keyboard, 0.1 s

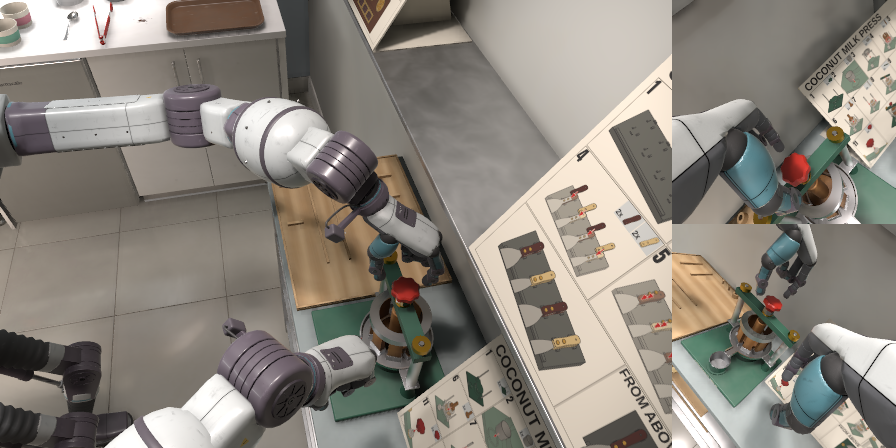R 16 784 335, 0 100 0, 85 0 53, 23, tips 21 28 153, 22 88 155, 8 54 93. L 133 756 534, 1 100 -1, -99 1 13, 41, tips 22 -16 153, 22 -99 155, 9 -56 85. Base. Camera 1027, 1 76 65, 100 -2 0

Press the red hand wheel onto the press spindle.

R> x1 L> a15 r3 w15 x1 middle 0 0 2
